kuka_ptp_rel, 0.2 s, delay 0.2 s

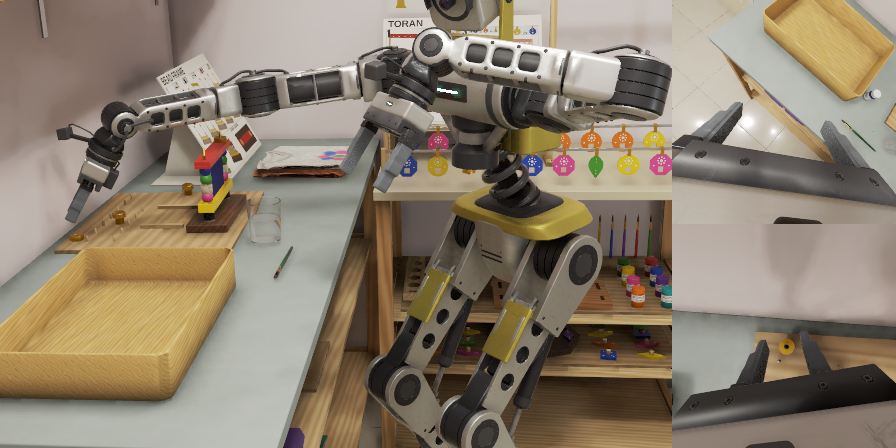R joints 83 33 -81 30 -110 58 24, 696 -449 67, 48 -22 -85, -41 -91 0, 44. L joints 120 64 -100 123 -97 74 50, 463 227 237, 58 -11 -81, -18 -98 0, 110. Torso joints 316. Base. Camera 1240 1313 591, -53 -79 -31, -83 56 -4

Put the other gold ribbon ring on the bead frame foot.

R: PTP_REL {A1 -1.14, A2 -0.57, A3 0.08, A4 -1.13, A5 0.13, A6 -1.34, A7 -0.33}
